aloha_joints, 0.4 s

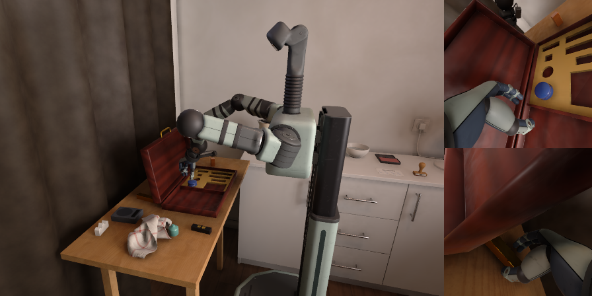R joints 103 35 36 65 9 -22 -73, 642 -272 25, 0 0 -100, 82 58 1, 40, tips 13 13 104, 20 65 105, 5 66 105, -8 34 56. L joints 109 20 64 112 45 22 -41, 481 0 86, 4 4 -100, -80 60 -1, 40, tips 12 -13 104, 20 -65 105, 5 -66 105, -8 -34 55. Torso joints 719. Base. Camera 52 1067 637, 23 -91 -34, -97 -25 1
[1.910, 0.355, 1.116, 1.955, 0.780, 0.376, -0.710, 0.50, 0.012, -0.013, 0.104, 0.020, -0.065, 0.105, 0.005, -0.066, 0.105, -0.008, -0.034, 0.055, 1.794, 0.608, 0.635, 1.136, 0.164, -0.376, -1.266, 0.50, 0.013, 0.013, 0.104, 0.020, 0.065, 0.105, 0.005, 0.066, 0.105, -0.008, 0.034, 0.056, 0.719, 0.000, 0.000, 0.000]

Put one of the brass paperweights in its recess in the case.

[1.972, 0.620, 1.032, 2.099, 0.821, 0.419, -0.712, 0.43, 0.012, -0.018, 0.104, 0.020, -0.062, 0.105, 0.005, -0.064, 0.105, -0.008, -0.033, 0.055, 1.785, 0.608, 0.635, 1.131, 0.157, -0.374, -1.268, 0.32, 0.013, 0.020, 0.104, 0.020, 0.057, 0.105, 0.005, 0.057, 0.105, -0.008, 0.034, 0.056, 0.719, 0.000, 0.000, 0.000]
